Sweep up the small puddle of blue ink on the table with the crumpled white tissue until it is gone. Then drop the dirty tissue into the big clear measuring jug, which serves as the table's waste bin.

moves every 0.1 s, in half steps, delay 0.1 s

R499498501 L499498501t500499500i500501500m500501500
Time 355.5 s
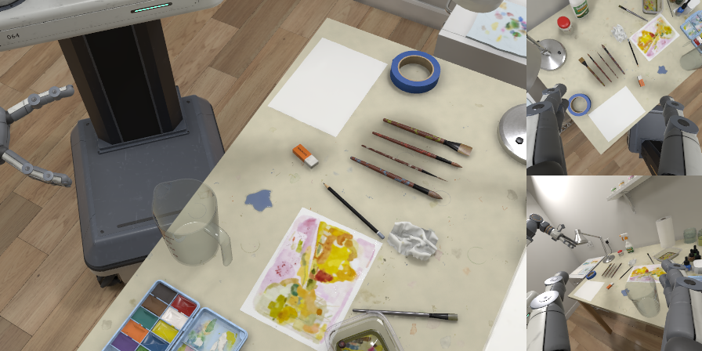C556 R414704404599510504500537407126t500425646i512574647m488574647e354695426 L546697483510590458405496470126t500575645i512426647m488426647e517651515

L497504491499500499500t500491500i500509500m500509500
L496514476497500497500t500488500i500512500m500512500
L495530452494502497500t500489500i500511500m500511500
L493546429492502494500t500491500i500511500m500511500
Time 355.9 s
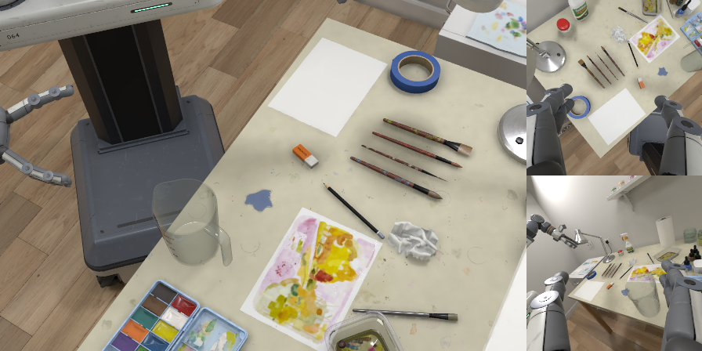C556 R414704404599510504500537407126t500425646i512574647m488574647e354695426 L546699480511589457405497470113t500566646i512436647m488436647e517653513

L493558412490504493500t500493500i500511500m500511500
L495564408489504491500t500494500i500511500m500511500
L502566407487504493500t500494500i500511500m500511500
L506568408486502491500t500494500i500511500m500511500
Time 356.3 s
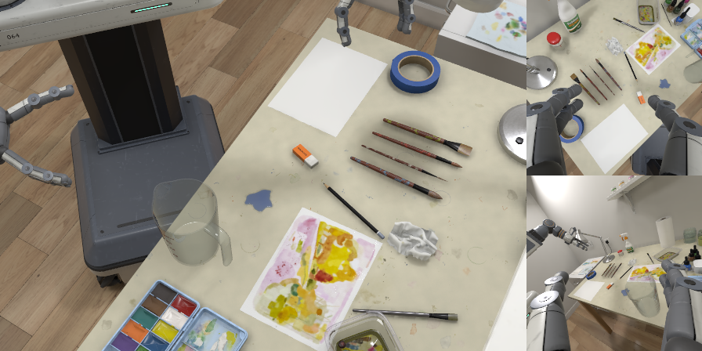C556 R414704404599510504500537407126t500425646i512574647m488574647e354694426 L545711462514586451404500472092t500557646i512448647m488448647e514663503

L512570408486502491500t500493500i500511500m500511500
L517574411486502491500t500492500i500512500m500512500
L524574413486504491500t500491500i500512500m500512500
L527574416487504490500t500491500i500512500m500512500
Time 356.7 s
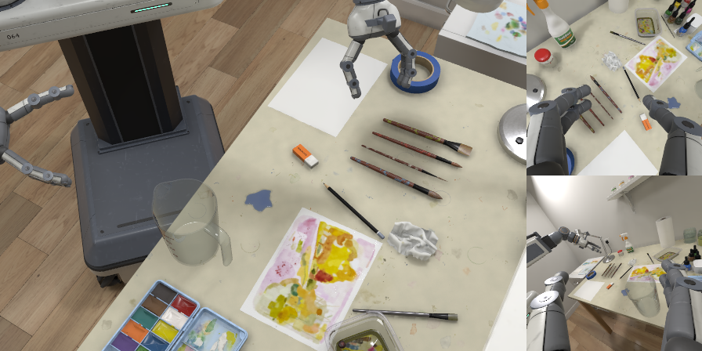C556 R414704404599510504500537407126t500425646i512574647m488574647e354694426 L549728441518579442403503474067t500547646i512463647m488463647e516680490

L529576417489502491500t500491500i500505500m500505500
L530578419489502491500t500491500i500504500m500504500
L530580419487502493500t500489500
L530582421486504491500t500497499i500505499m500505499
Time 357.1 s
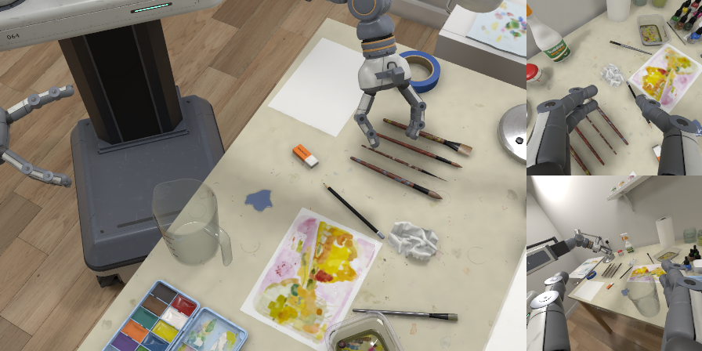C556 R414704404599510504500537407126t500425646i512574647m488574647e354694426 L554742427520575437403506476052t500538646i512469647m488469647e520692481

L528584426487504490500t500486497i500513497m500513497
L525588431487504490500t500496499i500503499m500503499
L522586440489502491500t500486497i500507498m500507498
L518580449490502493500t500502501i500494501m500494501
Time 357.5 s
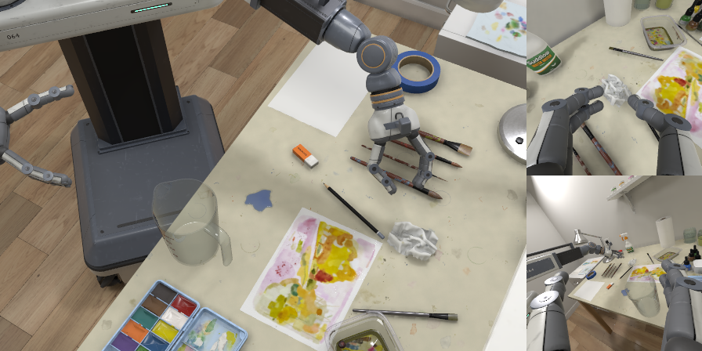C556 R414704404599510504500537407126t500425646i512574647m488574647e354694426 L560762410523567429403510478033t500527644i512477645m488477645e526714468

L513564462492502494500
L508544476
L503522489496500499500
L501506496
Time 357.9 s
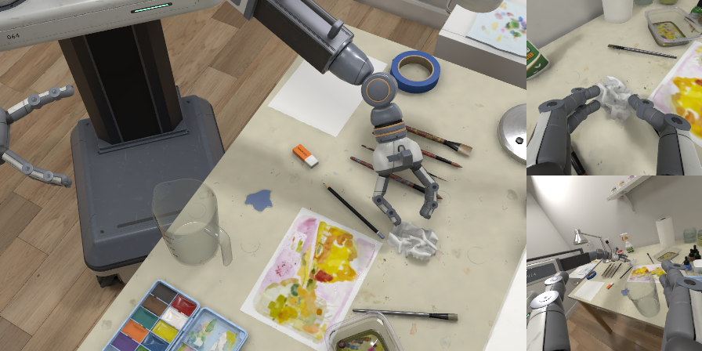C556 R414704404599510504500537407126t500425646i512574647m488574647e354694426 L562772404524563426403512478040t500529645i512472646m488472646e529724464

hold
hold
hold
hold
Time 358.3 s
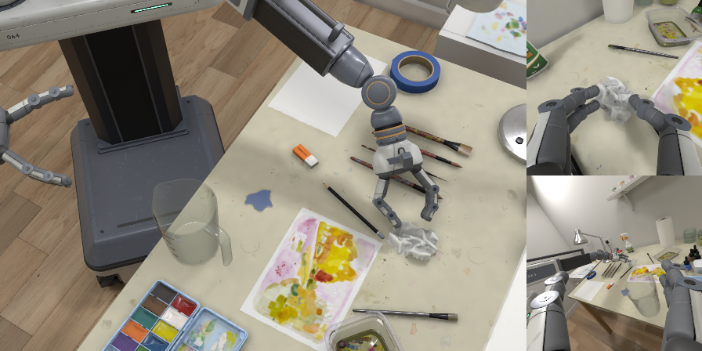C556 R414704404599510504500537407126t500425646i512574647m488574647e354695426 L562772404524563426403512478041t500530645i512472646m488472646e529725464

L499496501
L497494503
hold
hold
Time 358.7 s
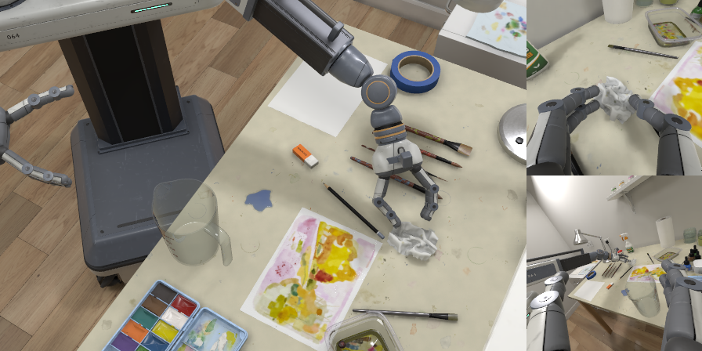C556 R414704404599510504500537407126t500425646i512574647m488574647e354695426 L562772404524563426403512478041t500530645i512472646m488472646e528725464

hold
L500498500
L501502499
L501506499
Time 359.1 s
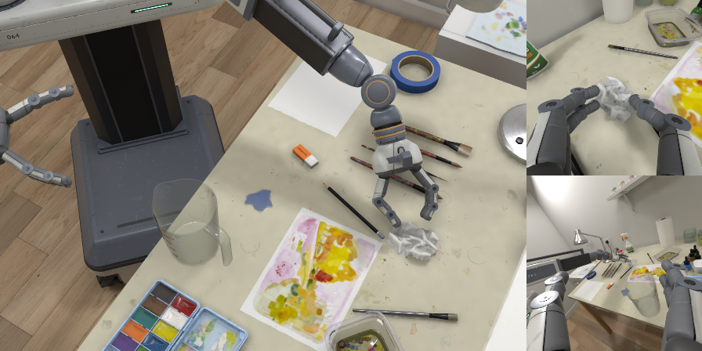C556 R414704404599510504500537407126t500425646i512574647m488574647e354695426 L562772404524563426403512478041t500530645i512472646m488472646e528725464

L503508497
L503508497
L503508497
L500508497
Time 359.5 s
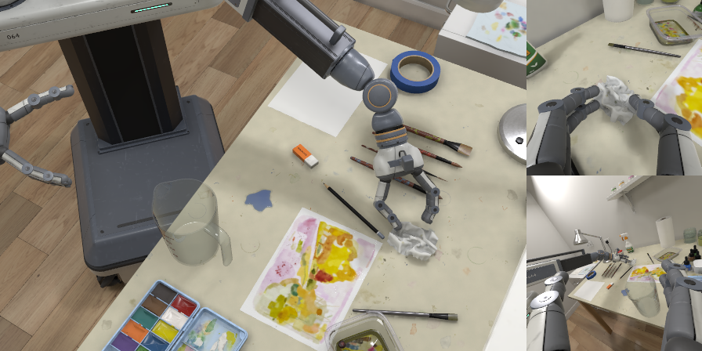C556 R414704404599510504500537407126t500425646i512574647m488574647e354695426 L563774403524563426403512478041t500530645i512472646m488472646e529727463

L501508499
L501508499
L501508499
L501508499
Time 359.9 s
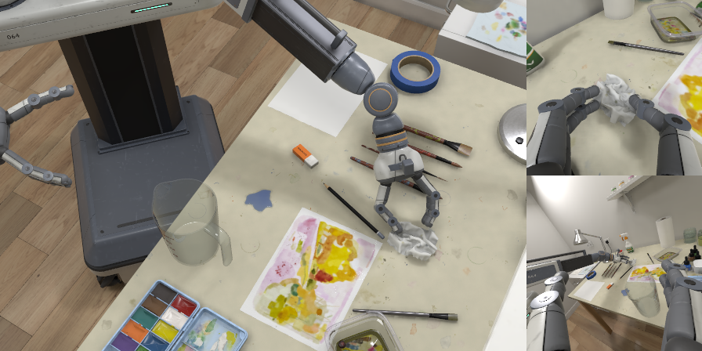C556 R414704404599510504500537407126t500425646i512574647m488574647e354695426 L563776403524563426403512478041t500530645i512472646m488472646e530728462

L500508500
L500510500
L499510501
L499510501
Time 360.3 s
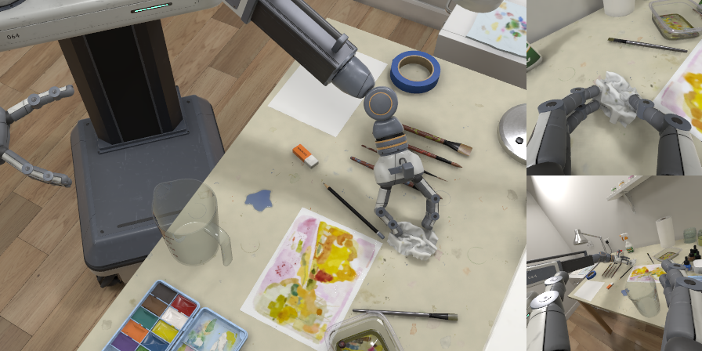C556 R414704404599510504500537407126t500425646i512574647m488574647e354695426 L564779402525563426403512478041t500530645i512472646m488472646e530730462

L499508501
L499510501
L500510500
L500508500
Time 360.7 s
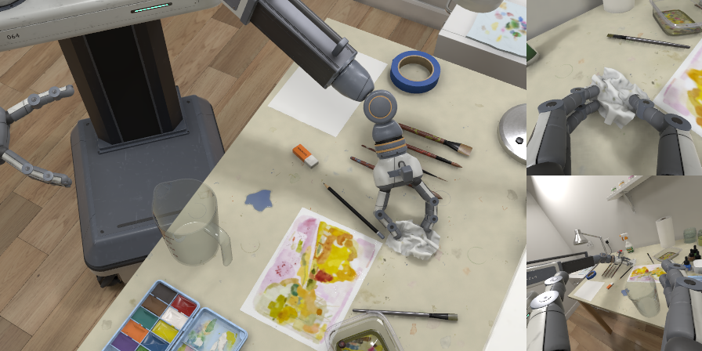C556 R414704404599510504500537407126t500425646i512574647m488574647e354694426 L563781402524563426403512478041t500530645i512472646m488472646e530732462

L500508500
L499496501
L499496501m500499501
Lm500499501
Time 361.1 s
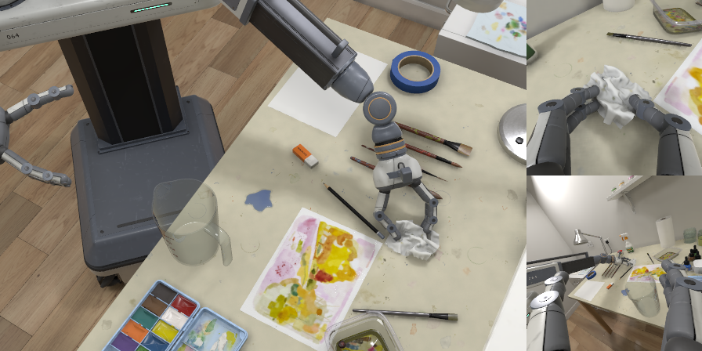C556 R414704404599510504500537407126t500425646i512574647m488574647e354694426 L563782402525563426403512478041t500530645i512472646m488471646e530733462

hold
hold
hold
Lt500495500i500504500m500505500
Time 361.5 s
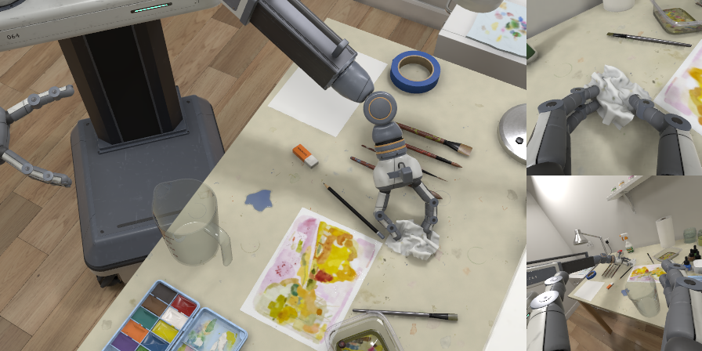C556 R414704404599510504500537407126t500425646i512574647m488574647e354695426 L563782402525563426403512478041t500530645i512472646m488471647e530733462

L499496501
Lm500505500
Lt500495500i500504500m500505500
L500496500i500504500m500505500
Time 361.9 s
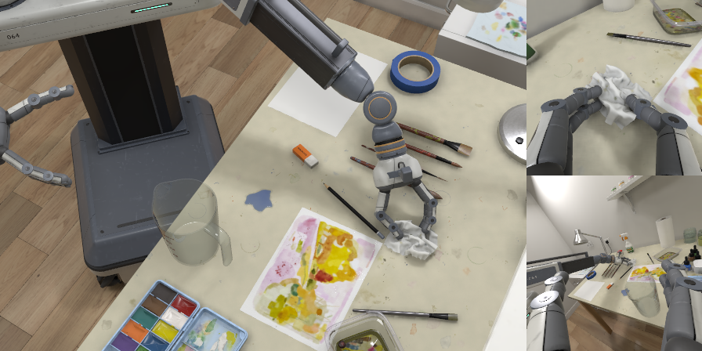C556 R414704404599510504500537407126t500425646i512574647m488574647e354695426 L563782402525563426403512478033t500525645i512475646m488475647e530733462

Lt500496500m500505500
Lt500496501i500504501m500505500
L499496501t500496501i500504501m500505500
Lt500495500i500504500m500506500
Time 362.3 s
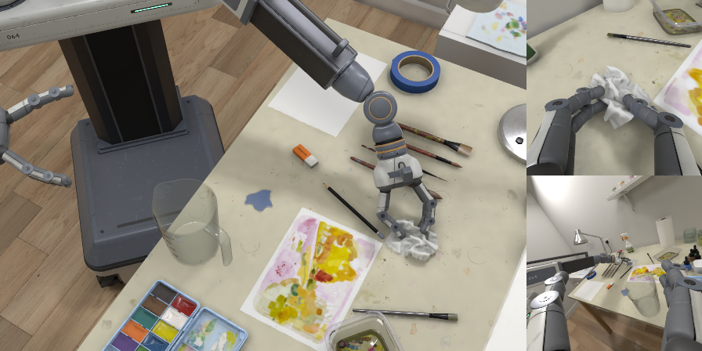C556 R414704404599510504500537407126t500425646i512574647m488574647e354695426 L563782402525563426403512478023t500520646i512479647m488480647e530733462

Lt500494500i500506500m500506500
L500496500t500494500i500506500m500506500
Lt500494500i500505500m500506500
L499494501t500494500i500506500m500506500
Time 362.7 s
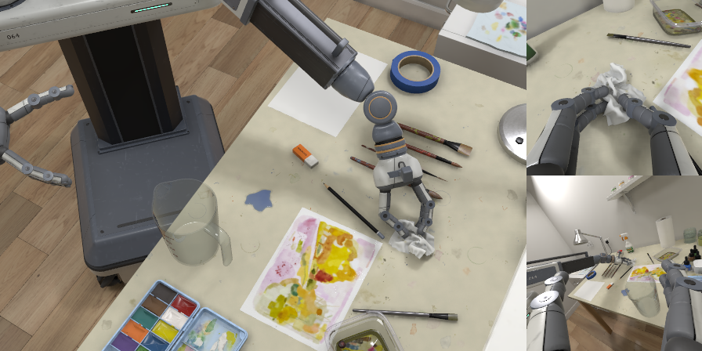C556 R414704404599510504500537407126t500425646i512574647m488574647e354695426 L563781402525563426403512478011t500514646i512485647m488487647e530733462

Lt500494500i500506500m500506500
Lt500494500i500506500m500506500
L501496501t500494499i500506499m500506499
Lt500493499i500506499m500507499
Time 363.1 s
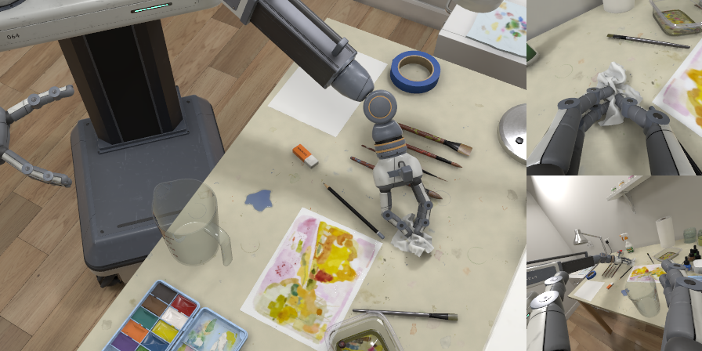C556 R414704404599510504500537407126t500425646i512574647m488574647e354695426 L563781402524563426403512478000t500507646i512491647m488493647e530732462

Li500506499m500506499
Lt500498499i500505500
L497496500i500506500m500503499
L494484503501506499500t500490495i500506497m500508496
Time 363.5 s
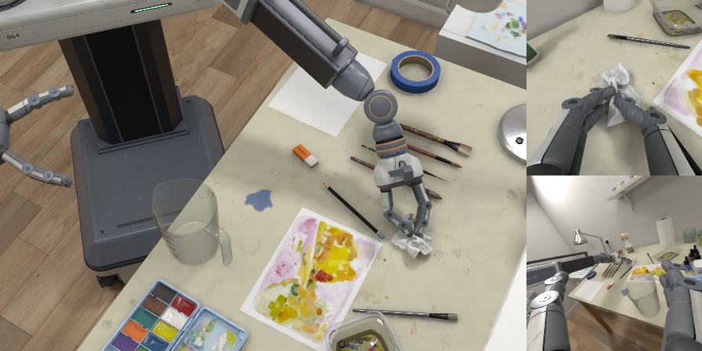C556 R414704404599510504500537407126t500425646i512574647m488574647e354695426 L564781402524563426403512478000t500507647i512495648m488494648e530732462

L487468507503512497500t500478488i500514492m500516491
L471446514506520497500t500469480i500522486m500524486
L454434519509526497500t500467478i500524485m500526484
L434434524510532496500m500526485
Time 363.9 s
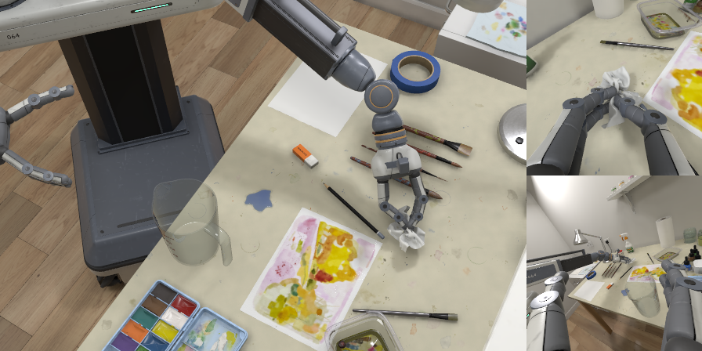C556 R414704404599510504500537407126t500425646i512574647m488574647e354695426 L558772404516565426401514491000t500504646i512496646m488495647e529723464

L422446528509534495500t500469479
L410462534509536495500
L406476535510536496500
L403490535510536496500i500523487
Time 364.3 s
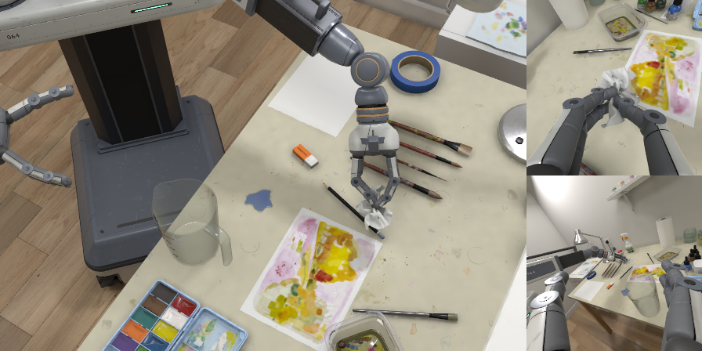C556 R414704404599510504500537407126t500425646i512574647m488574647e354695426 L543764410504569428402518512000t500504645i512496646m488495647e523715468

L403496535510536496500
L402500536510536496500
L403500535510536496500i500521487
L403504535510536496500
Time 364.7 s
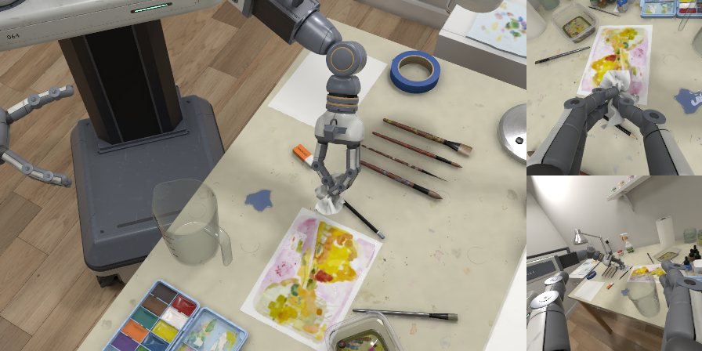C556 R414704404599510504500537407126t500425646i512574647m488574647e354695426 L523764417489574434409519537000t500503645i512498646m488495647e513712472

L403506535511536497500
L405514533511536497500
L409522532510534496500
L423532527510530496500
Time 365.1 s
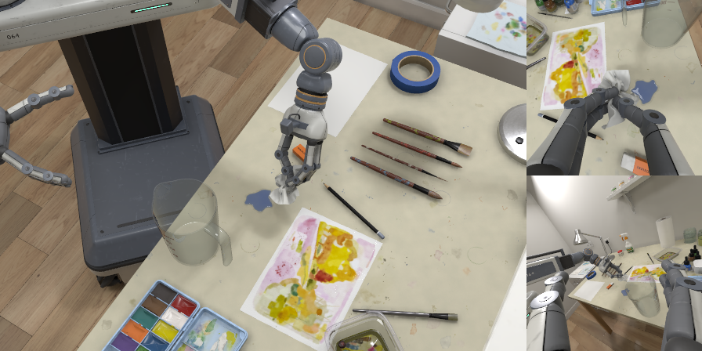C556 R414704404599510504500537407126t500425646i512574647m488574647e354694426 L504767424476579444421518559000t500503645i512498646m488495647e502710474

L442536520507526496500
L464532512506520497500
L480524508504512499500
L491512505503506500500
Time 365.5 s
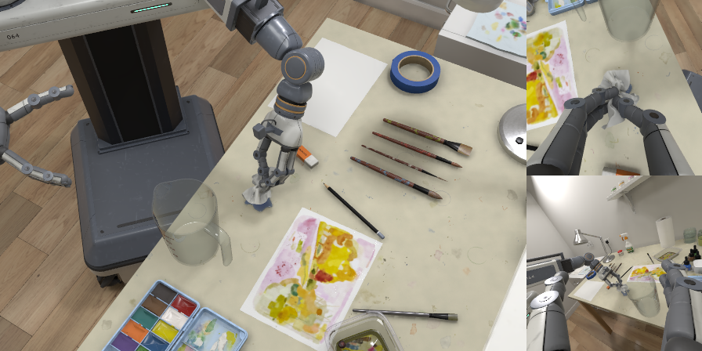C556 R414704404599510504500537407126t500425646i512574647m488574647e354694426 L493774427470583453433517572000t500503645i512498646m488495647e495714474

hold
hold
L500498500
hold
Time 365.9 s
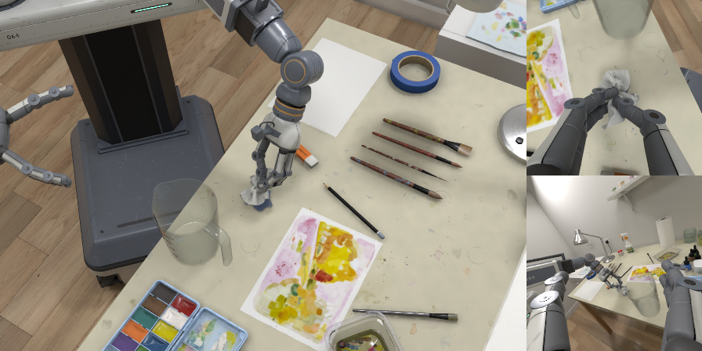C556 R414704404599510504500537407126t500425646i512574647m488574647e354694426 L492775428469583454434516573000t500503645i512498646m488495647e495715473

hold
hold
L500502500
L501506499
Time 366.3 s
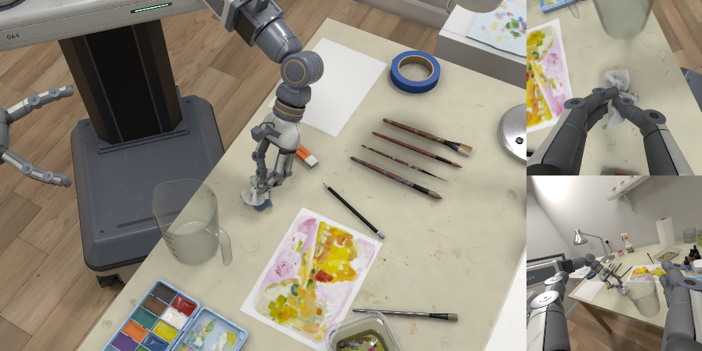C556 R414704404599510504500537407126t500425646i512574647m488574647e354695426 L492775428469583454434516573000t500503645i512498646m488495647e495715473

L501508499
L501508499
L501508499
L501508499
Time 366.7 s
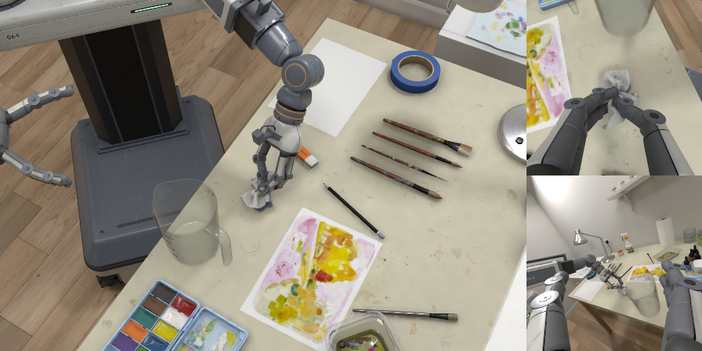C556 R414704404599510504500537407126t500425646i512574647m488574647e354695426 L493777427469583454434516573000t500503645i512498646m488495647e496717473

L500508500
L500510500
L500510500
L500510500
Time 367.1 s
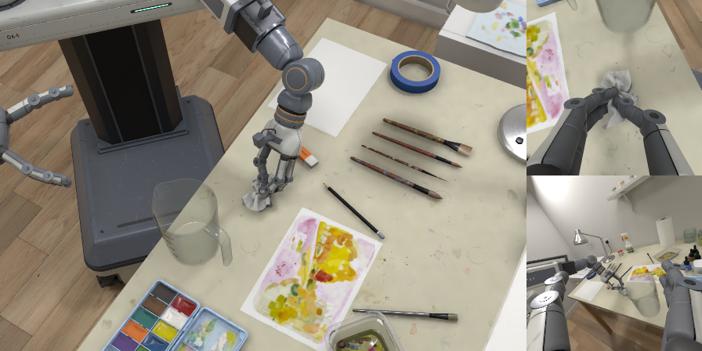C556 R414704404599510504500537407126t500425646i512574647m488574647e354695426 L493779427469583454434516573000t500503645i512498646m488495647e496718472

L500508500
L499508501
L499508501
L499498501
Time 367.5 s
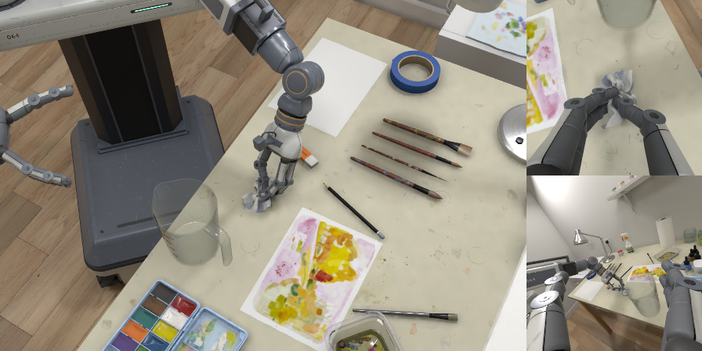C556 R414704404599510504500537407126t500425646i512574647m488574647e354694426 L493781427469583453434516573000t500503645i512498646m488495647e496720472

hold
hold
hold
hold
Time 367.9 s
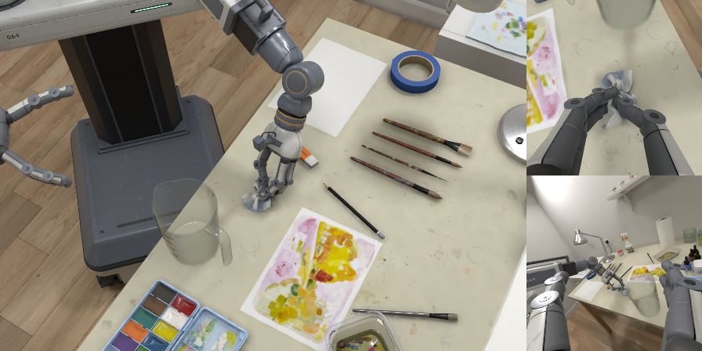C556 R414704404599510504500537407126t500425646i512574647m488574647e354695426 L493781427469583454434516573000t500503645i512498646m488495647e496720472

hold
L496498501
L493498501
L493498496500498500500
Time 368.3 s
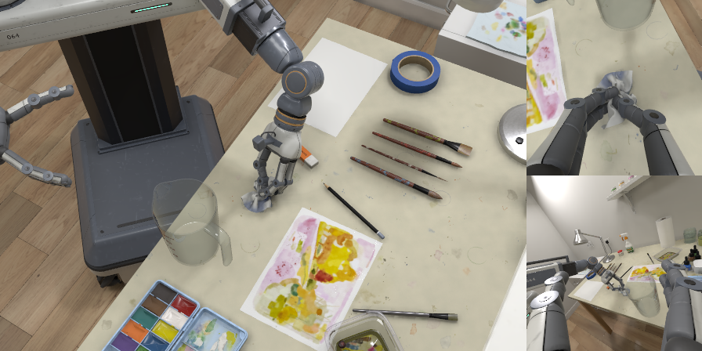C556 R414704404599510504500537407126t500425646i512574647m488574647e354695426 L492781427469583454434516573000t500503645i512498646m488495647e496720472

L497498491t500475484i500517490m500523488
L506498492t500480489i500512493m500518491
L511498495t500485493i500508496m500514494
L513498502
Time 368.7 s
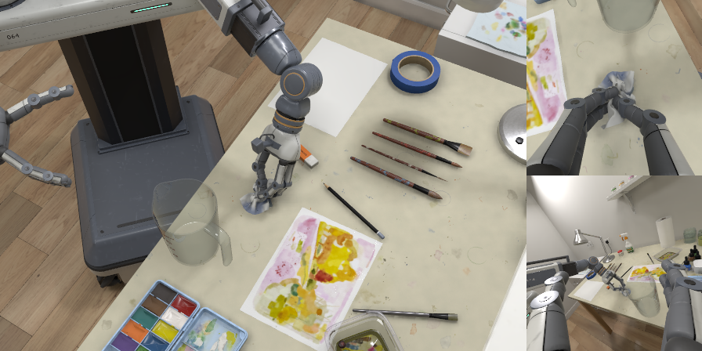C556 R414704404599510504500537407126t500425646i512574647m488574647e354694426 L492781425469583454433516573000t500503645i512498646m488495647e495720471

L511498509t500485492i500509495
L507498513t500484491i500510495m500515493
L503498514
L496498513
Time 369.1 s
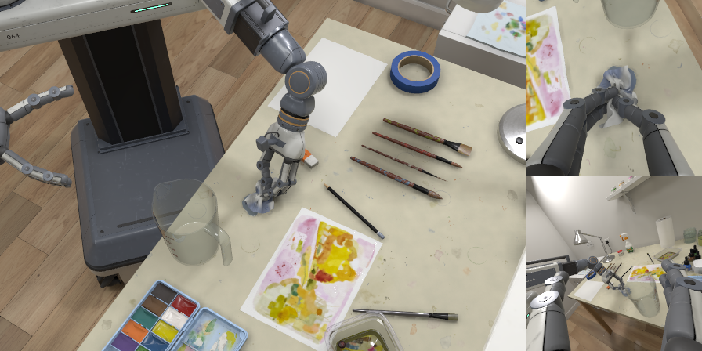C556 R414704404599510504500537407126t500425646i512574647m488574647e354695426 L494781427469583453433516573000t500503646i512497646m488494648e497720472

L490498513t500485492i500509495
L487498507
L484498501
L486498494
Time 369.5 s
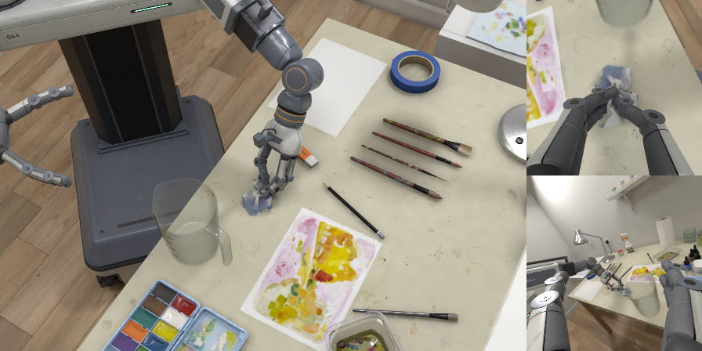C556 R414704404599510504500537407126t500425646i512574647m488574647e354695426 L493781428469583453433516573000t500503646i512497646m488494648e496720474

L489498491
L496498487
L502498487
L509498489
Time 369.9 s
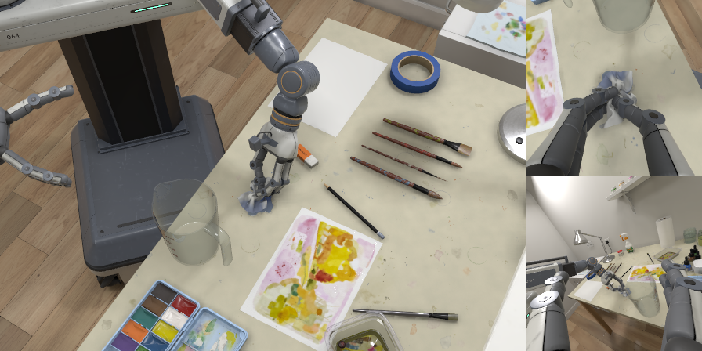C556 R414704404599510504500537407126t500425646i512574647m488574647e354694426 L491781426469583454433516573000t500503646i512497646m488494648e494720472

L511498492
L514498497
L514498503
L511498509
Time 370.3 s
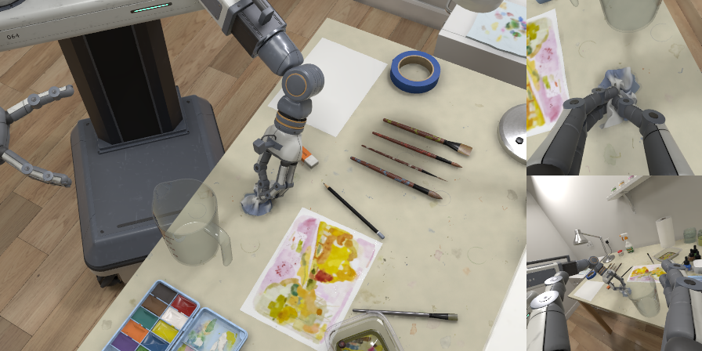C556 R414704404599510504500537407126t500425646i512574647m488574647e354695426 L493781425469583454433516573000t500503646i512497646m488494648e496720471

L507498513
L501498516
L498498516
L496498510
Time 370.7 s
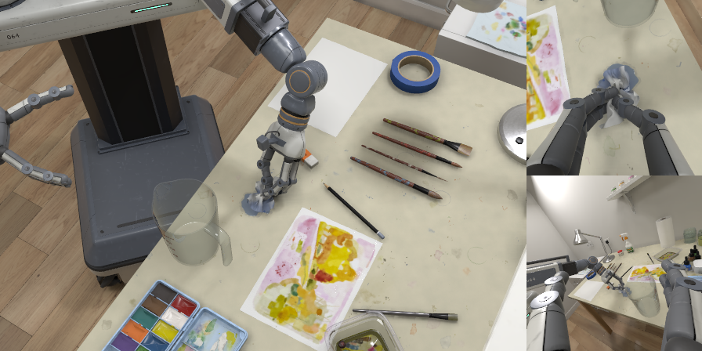C556 R414704404599510504500537407126t500425646i512574647m488574647e354695426 L494781427469583453433516573000t500503646i512497646m488494648e497720472

hold
L499498501
hold
hold
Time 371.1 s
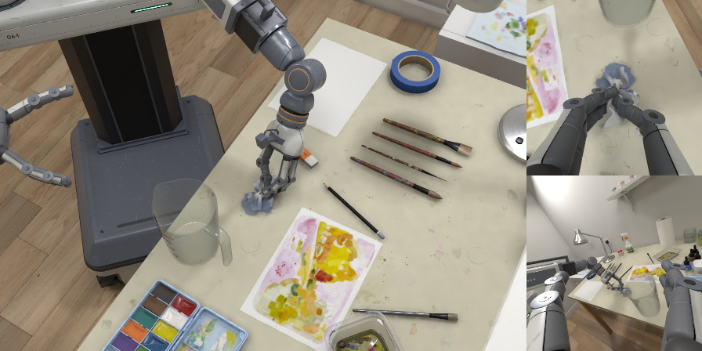C556 R414704404599510504500537407126t500425646i512574647m488574647e354695426 L494781428469583453433516573000t500503646i512497646m488494648e497720473

L493498501t500489493i500506496m500512494
L484500501t500502497i500495499m500499497
L480500497t500518500i500482501m500486499
L480500491t500520501i500481502m500481500
